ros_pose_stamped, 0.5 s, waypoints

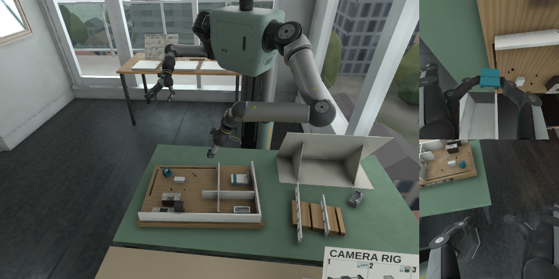R 301 -379 220, 62 35 -70, 49 -87 0, 56, tips 0 -37 145, 23 98 133, 0 36 147, -23 100 132. L 392 83 127, 19 -38 -91, 89 47 -1, 27, tips 0 24 144, 23 -92 138, 0 -21 146, -23 -103 128. Base. Camera 1057 698 868, -59 -55 -59, -67 74 -3
right_pose: {position: {x: 0.3007, y: -0.3788, z: 0.2200}, orientation: {x: -0.893, y: -0.234, z: -0.373, w: 0.097}}
right_gripper: {position: 0.0555}
right_thumb: {thumb_x: 0.0000, thumb_y: -0.0375, thumb_z: 0.1447}
right_index: {index_x: 0.0230, index_y: 0.0985, index_z: 0.1328}
right_middle: {middle_x: 0.0000, middle_y: 0.0358, middle_z: 0.1468}
right_ring: {ring_x: -0.0230, ring_y: 0.0999, ring_z: 0.1316}
left_pose: {position: {x: 0.3923, y: 0.0827, z: 0.1268}, orientation: {x: 0.504, y: 0.836, z: -0.117, w: 0.183}}
left_gripper: {position: 0.0270}
left_thumb: {thumb_x: 0.0000, thumb_y: 0.0242, thumb_z: 0.1445}
left_index: {index_x: 0.0230, index_y: -0.0921, index_z: 0.1376}
left_middle: {middle_x: 0.0000, middle_y: -0.0205, middle_z: 0.1463}
left_ring: {ring_x: -0.0230, ring_y: -0.1027, ring_z: 0.1284}
base: {forward: 0.0000, left: 0.0000, turn_left: 0.000}

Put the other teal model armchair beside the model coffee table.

right_pose: {position: {x: 0.3008, y: -0.3790, z: 0.2199}, orientation: {x: -0.892, y: -0.234, z: -0.373, w: 0.097}}
right_gripper: {position: 0.0570}
right_thumb: {thumb_x: 0.0000, thumb_y: -0.0380, thumb_z: 0.1448}
right_index: {index_x: 0.0230, index_y: 0.1023, index_z: 0.1291}
right_middle: {middle_x: 0.0000, middle_y: 0.0365, middle_z: 0.1463}
right_ring: {ring_x: -0.0230, ring_y: 0.1045, ring_z: 0.1271}
left_pose: {position: {x: 0.4458, y: 0.0642, z: 0.1247}, orientation: {x: 0.248, y: 0.944, z: -0.054, w: 0.210}}
left_gripper: {position: 0.0124}
left_thumb: {thumb_x: 0.0000, thumb_y: 0.0084, thumb_z: 0.1389}
left_index: {index_x: 0.0230, index_y: -0.0929, index_z: 0.1375}
left_middle: {middle_x: 0.0000, middle_y: 0.0030, middle_z: 0.1366}
left_ring: {ring_x: -0.0230, ring_y: -0.1028, ring_z: 0.1283}
base: {forward: 0.0000, left: -0.0001, turn_left: 0.000}
